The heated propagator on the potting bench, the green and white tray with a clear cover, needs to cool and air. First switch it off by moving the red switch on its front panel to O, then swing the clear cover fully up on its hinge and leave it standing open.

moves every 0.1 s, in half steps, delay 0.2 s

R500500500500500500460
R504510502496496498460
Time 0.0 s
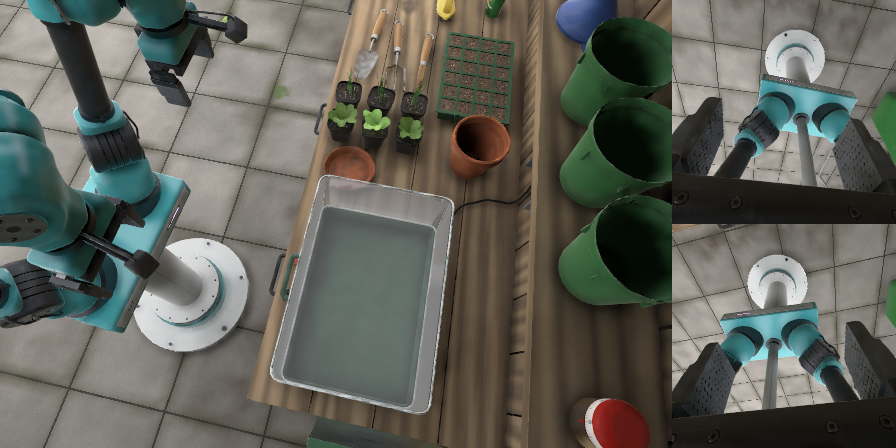C568 R425636291500600500475500403094 L441636371499600500476500403094

R508528507493490495460
R514544513486484492460
R521558516482478489460
R524568518481476488460
R524572518479474487460
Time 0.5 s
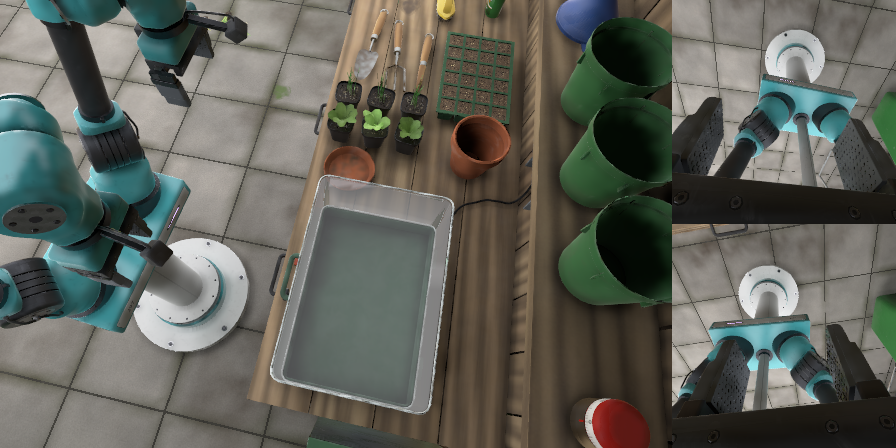C568 R428645294506599491486492401058 L441636371499600500476500403094

R525570520478474485460
R526572522478474485461
R526572522479474487500
R526572522480472486500
R526570522480472486500
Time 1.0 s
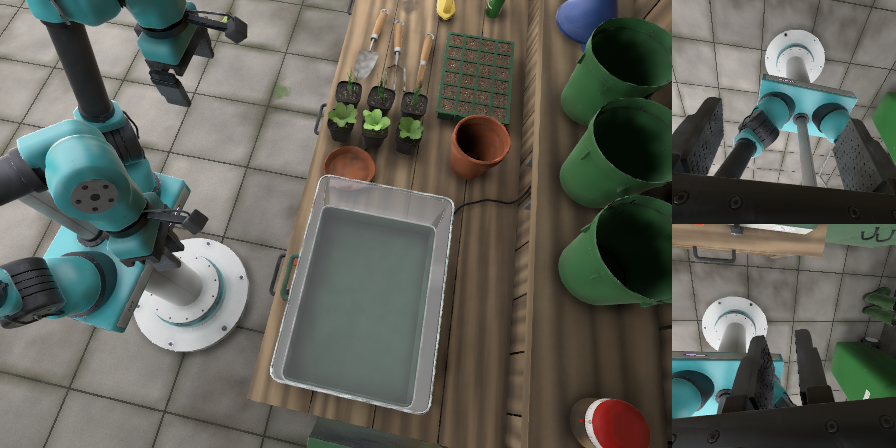C568 R435663299521595475506473404017 L441636371499600500476500403094

R525570520478474485500
R526570522478474485500
R526570522480474486500
R526570522480474486500
R526570522478474485500
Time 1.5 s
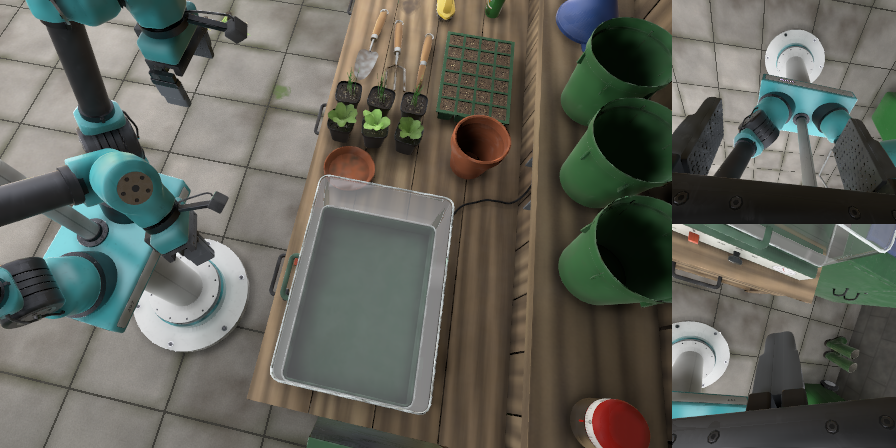C568 R442683305541584465525452416000 L441636371499600500476500403094

R526570522478474485500
R527572523479472487500
R527570523479472487500
R527570523479474487500
R527570523480474486500
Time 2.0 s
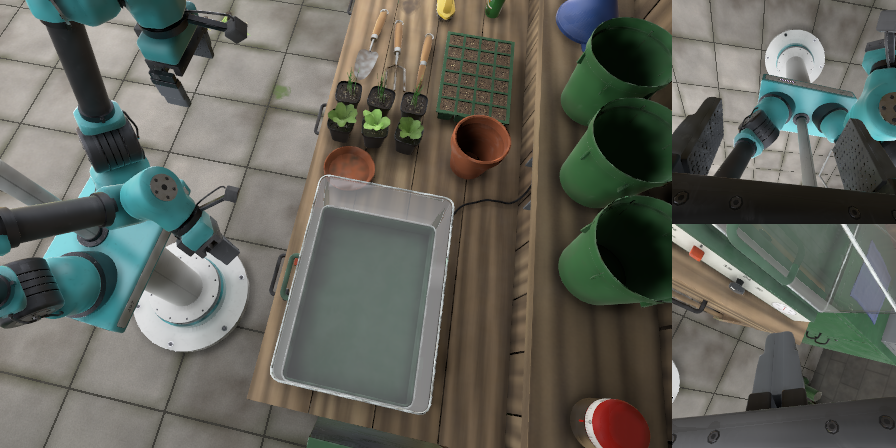C568 R450702311560570461537433436000 L441636371500600500476500403094

R530572524479472484500
R530572524478472485500
R530572524479474487500
R534572522480474486500
R537574525478472485500
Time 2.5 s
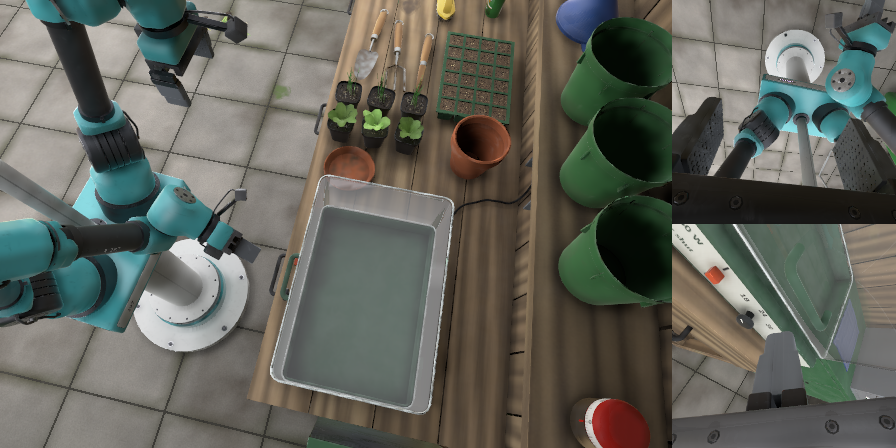C568 R458722318578553466540417462000 L441636371500600501476500403094

R540574525479474487500
R542568522481478488500
R538556517487482489500
R528540512492486493500
R517524506494490497500
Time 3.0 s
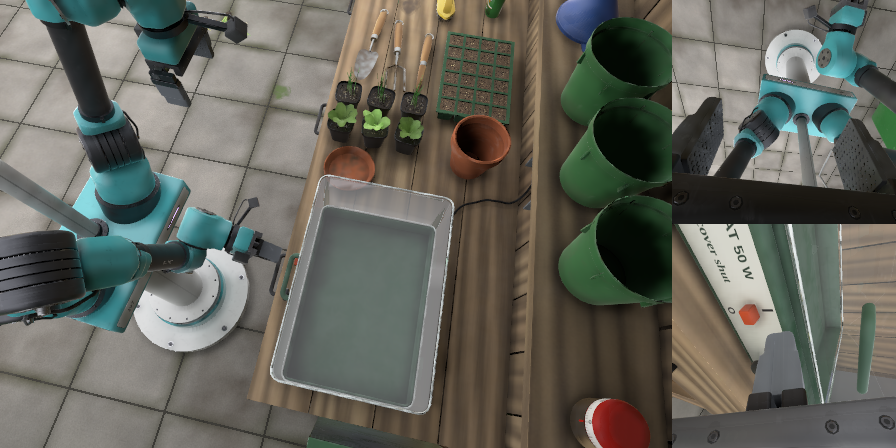C568 R468742324590537477535407487000 L441636371500600501476500403094

hold
hold
hold
R500500500
R503502498
R518506494
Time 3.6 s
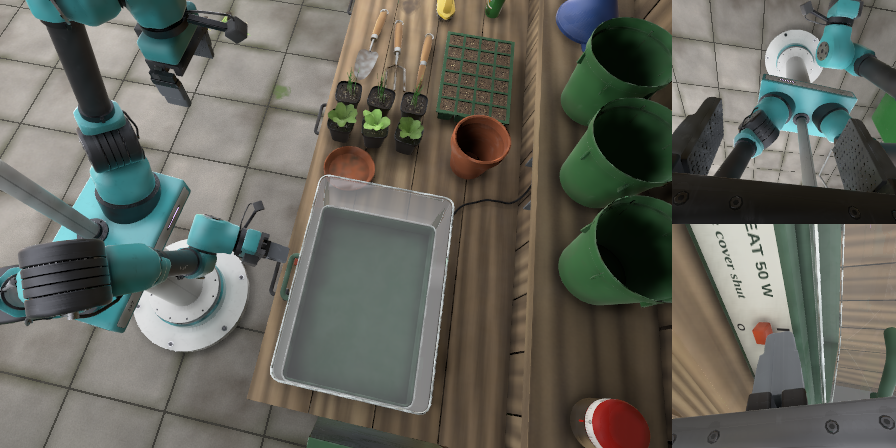C568 R471746325592534481534406493000 L441636371499600500476500403094

R529512490500502500500
R532516491
R524520493
R512522497
R503520498
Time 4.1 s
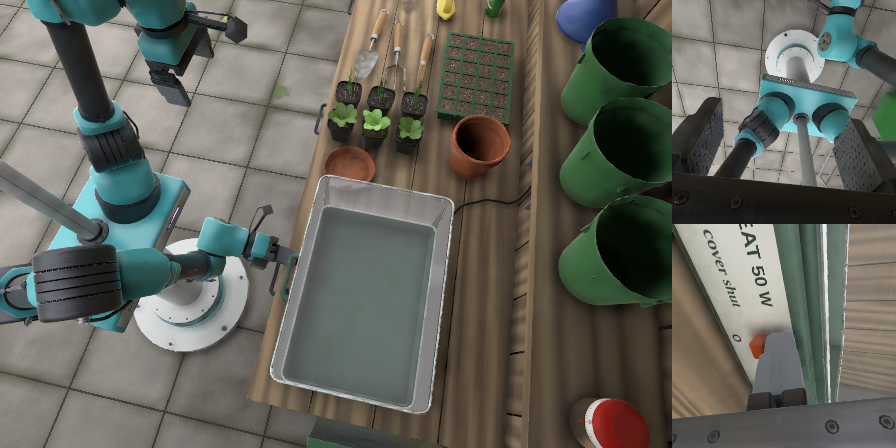C568 R477749323592534480534406493000 L441636371500600500476500403094

R502522499
R497520499
R480498502
R463474500500500500535
R457450493
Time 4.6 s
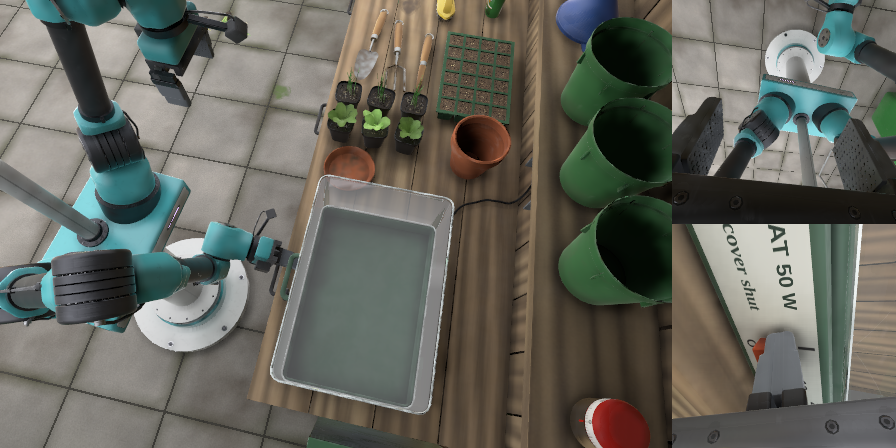C568 R477754323592534480533406493000 L441636371499600500476500403094

R461436481
R478426466
R493422456
R498424453
R501432458
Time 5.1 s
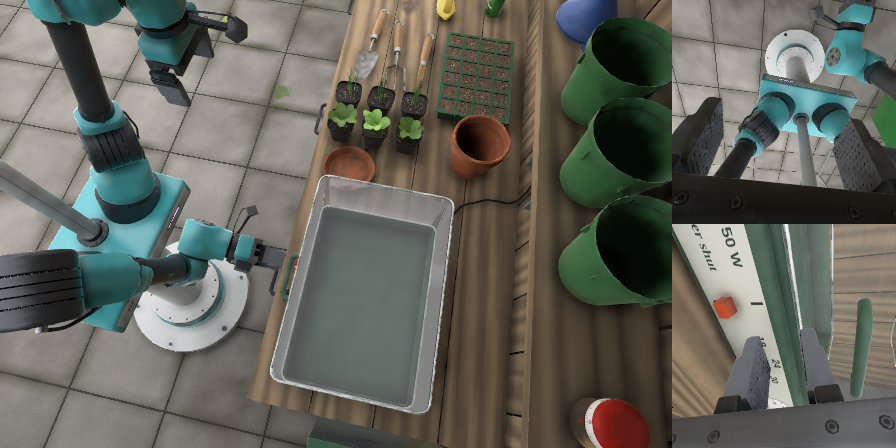C568 R469738318592534480533406493034 L441636371499600500476500403094

R501448469
R501464478
R500484488
hold
hold
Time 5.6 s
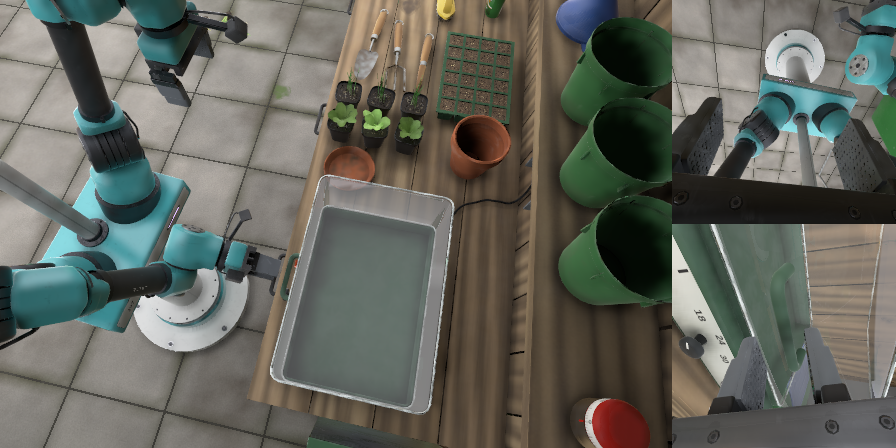C568 R468723309592534480533406492035 L441636371499600500476500403094

R504502500 L503502501502500499460
R521508497 L516508500503504494460
R538514494500500500465 L532516500509508488460
R543516491 L547526501515510482460
R537514492 L558532501517514477464
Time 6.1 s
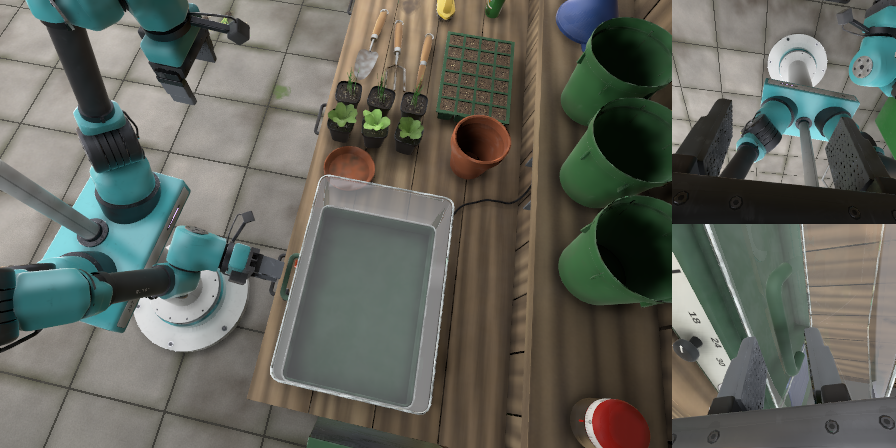C568 R472725308592534480534406493035 L444637371503600503474503403075

R523508496 L565534501517516474500
R508498498 L565534501519516473500
R508480498 L567534501519516473500
R514458496499500498500 L569534500519516473500
R522436494500500496500 L569536500521516472500
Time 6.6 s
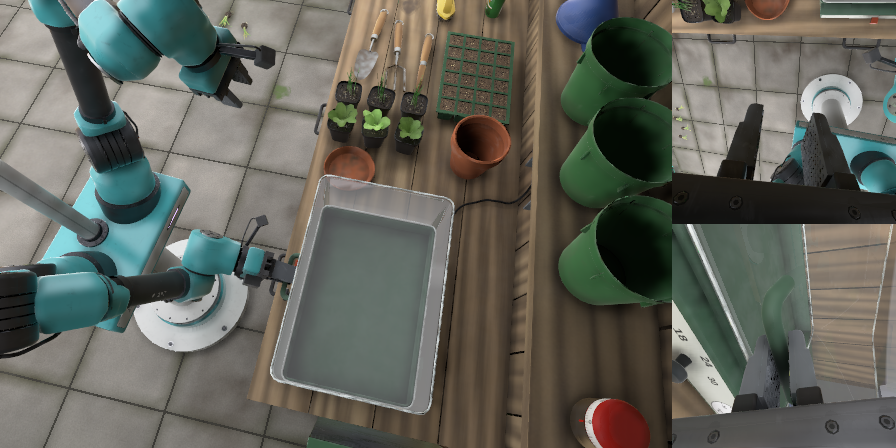C568 R478726307592535480534406493012 L460646371526595517464526410035

R528422493499500494500 L569536499521516472500
R537412492 L569534499519516473500
R545406490499500494500 L569534500519516473500
R551406489 L568532498518516471500
R555410487497500495500 L568532498518516471500
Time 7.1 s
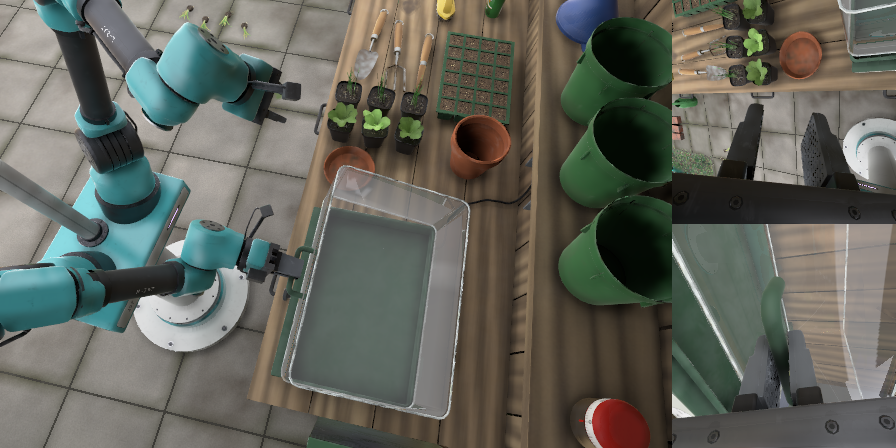C568 R484707305592533480532405493012 L479656371552581528461551423035

R561414486497500495500 L567532501519516473500
R565418485499500494500 L569534500519516473500
R570424485498500492500 L568532498518516471500
R574428485 L568532498520516470500
R578434483497498495500 L567532496521516472500
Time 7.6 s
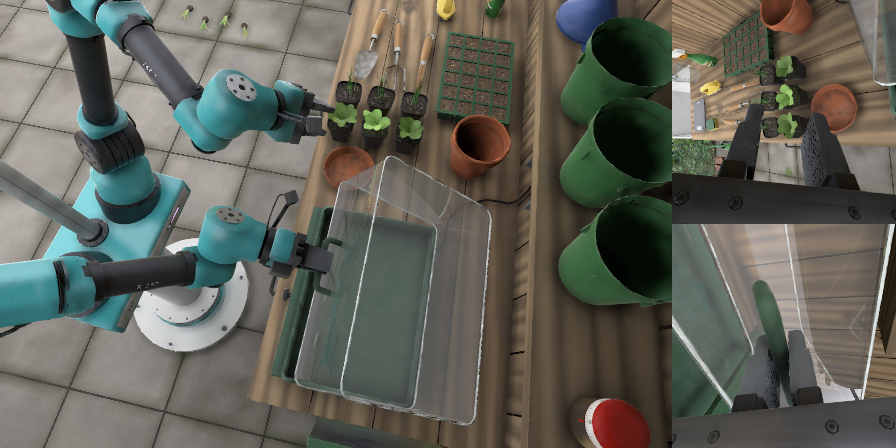C568 R501684302593529479529404493012 L498665371574559531467573440035

R581440484497498495500 L566530494519516473500
R586444481496498493500 L566526490519518473500
R588450481 L563524485519518473500
R590458480497500495500 L560518477519516473500
R593462481496498493500 L560514468519516473500
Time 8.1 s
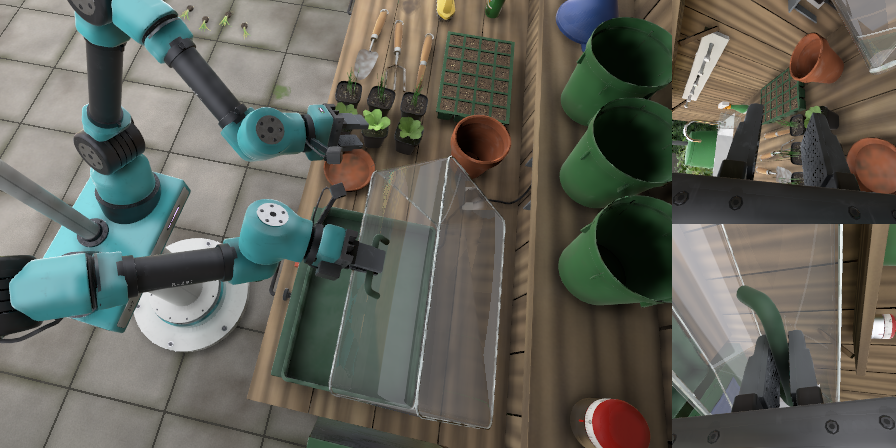C568 R523667297594526479525403493012 L516673369591532527480590460035

R593470481496498493500 L559506459519516473500
R590476480 L556500449519516473500
R581484484495500496500 L554492437519516473500
R568488486 L553484428519516473500
R551492489497498495500 L554480421519518473500
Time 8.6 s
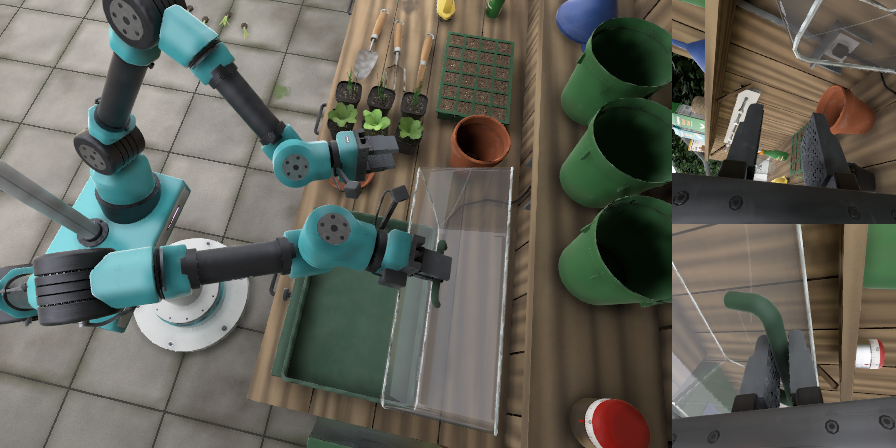C568 R548659291595523479522403494012 L532675358599504516499598479035

R535494493 L554478421520516475500
R519496496496498498500 L557480435514512480500
R506496499 L560482452508508486500
L552484470505504493500
L538488482502502496500
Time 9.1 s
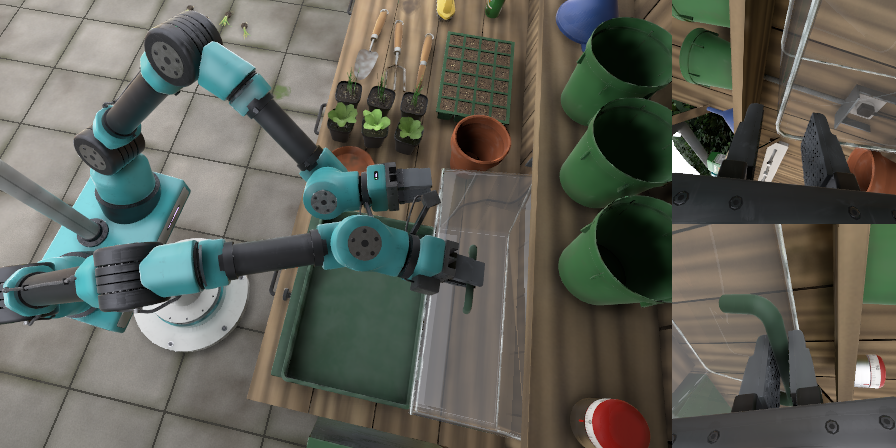C568 R559658289595521478520402494012 L548670338598481501519598494035

L521492492
hold
hold
hold
hold
L500498500500500500465
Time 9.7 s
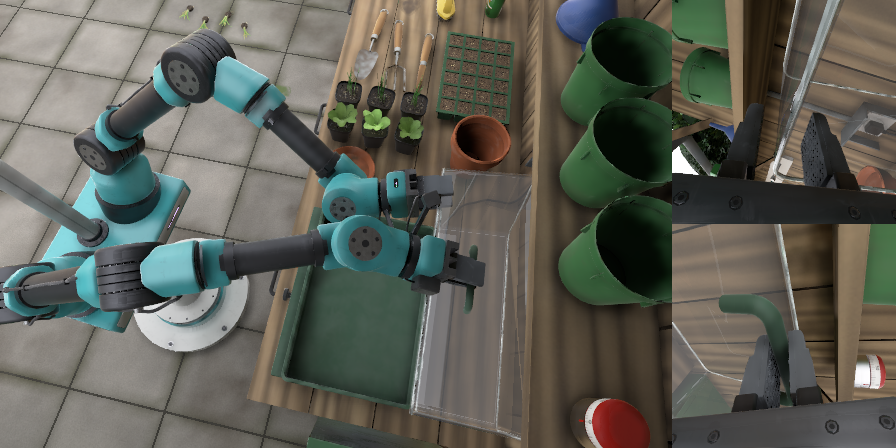C568 R559658289595520478520402494012 L555668335598479500521598495035

hold
hold
hold
hold
hold
R498496501497498499510
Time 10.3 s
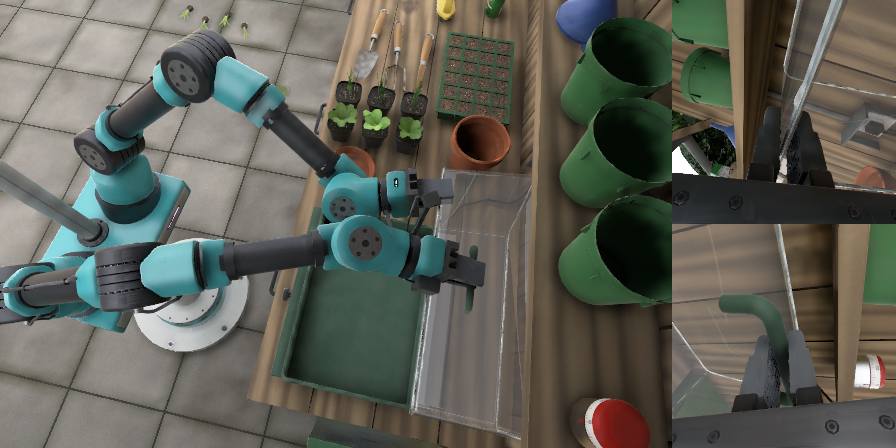C568 R559658289595520478520402494012 L555668335598479500521598495006

hold
hold
R502504499498500501500
R497502499498500501505 L503498501499500498500
R481498504 L517496497500500504500
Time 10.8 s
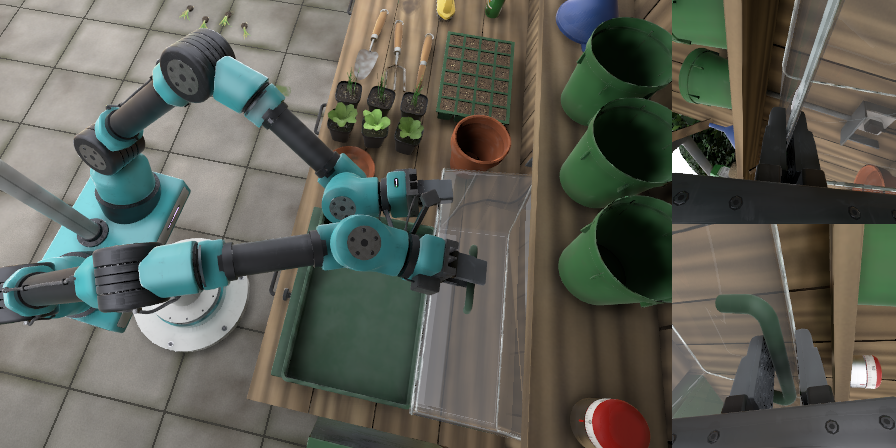C568 R558657289596520479519402495022 L555668335598480500520598496003

R462492506500500500540 L534494492502500511500
R442490496500500500540 L550494490503500517500
R430490483501500502540 L559496487503500521500
R425490467501500502540 L559496487505500520500
R426490460500498500540 L555496487504500519500
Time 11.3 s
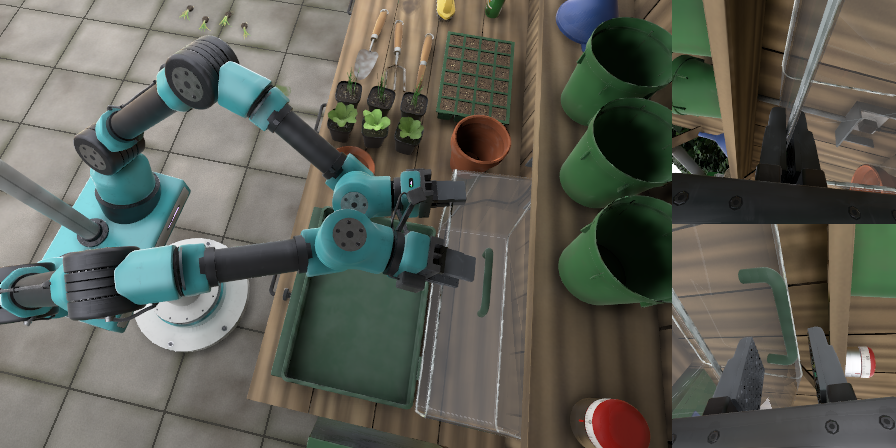C568 R551656289596519478519402496045 L562667333599489499511599498003

R434492457 L541496490503500512500
R441492462 L527498491502500508510
R455494470501500502500 L513496495
R467496480 L502496499500498500540
R485500490 L480502505500498500540
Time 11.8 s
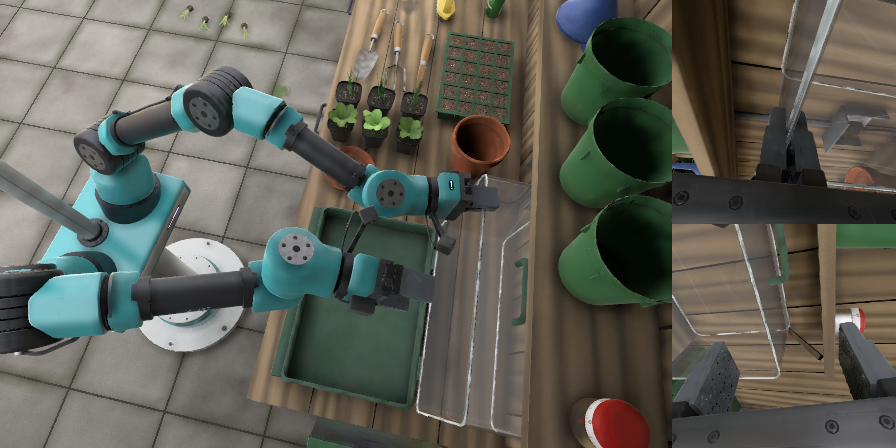C568 R532653280596519479519402496090 L575668331600507499493600502004

L457502509499500498540
R500500500 L434500517499500498540
L421502520500500500540
L419500519501500502540
L426502515501500502536
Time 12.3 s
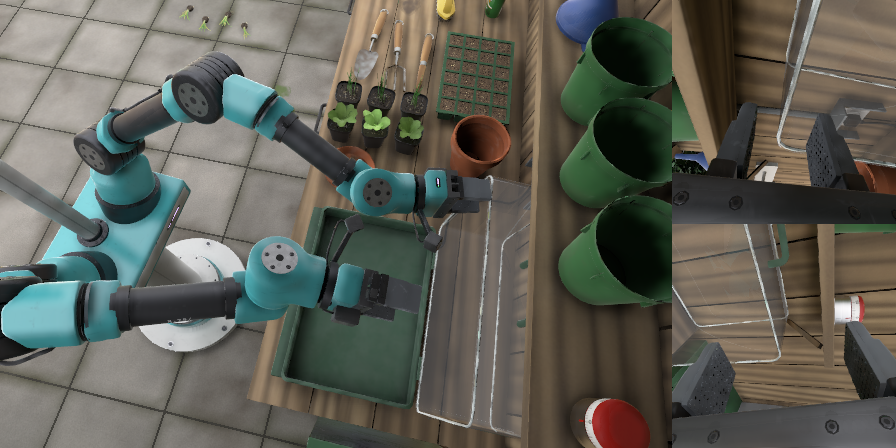C568 R528653277596520479520402496094 L567668332600506499494600501049

L440500512
L459502510
L480502505
L494500501
hold
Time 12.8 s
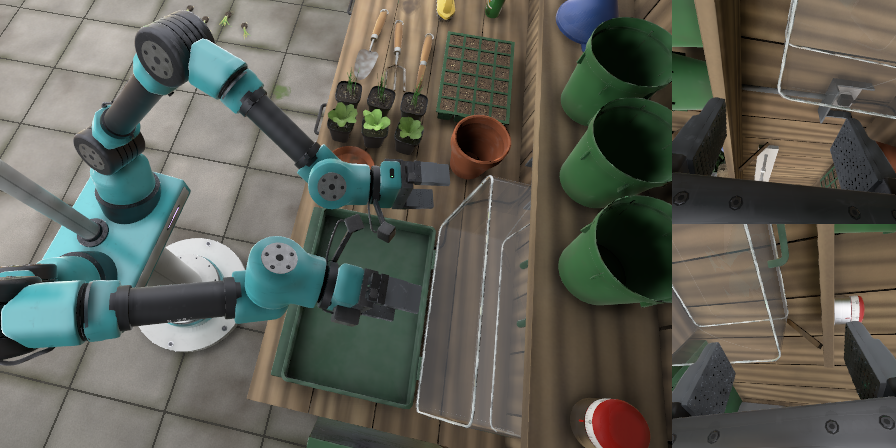C568 R528653277596520479520402496094 L549667336600506499494600502094

hold
hold
hold
hold
hold
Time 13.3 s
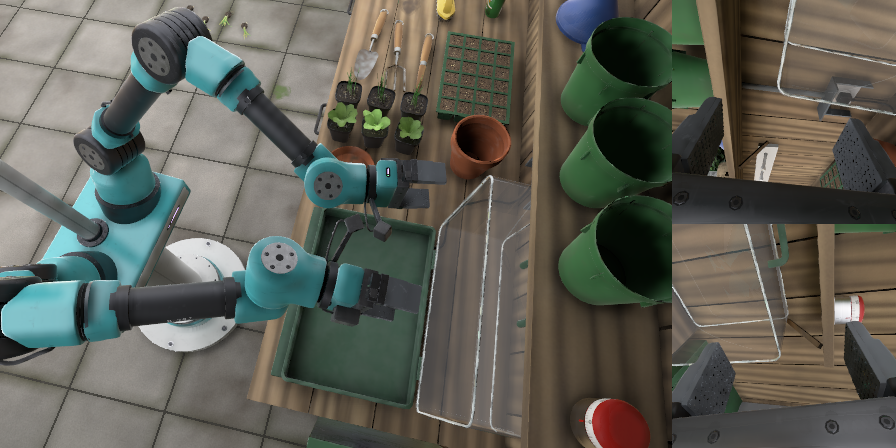C568 R528653277596520479520402496094 L548667337600506499494600502094

hold
hold
hold
hold
hold
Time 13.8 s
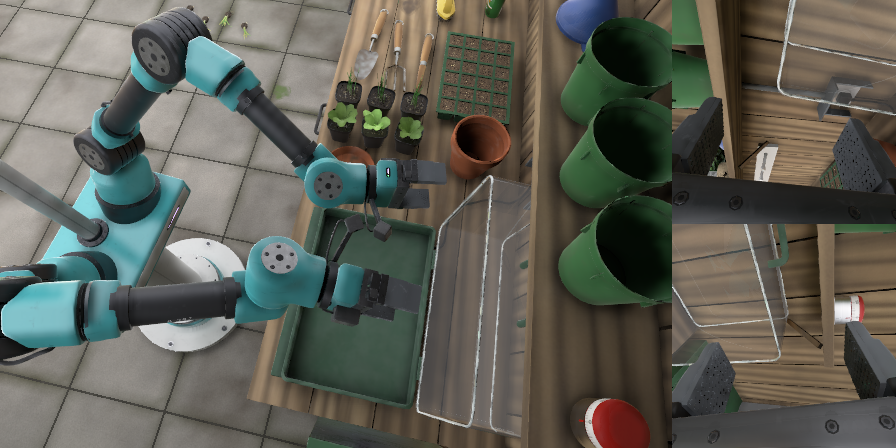C568 R528653277596520479520402496094 L548667337600506499494600502094

done
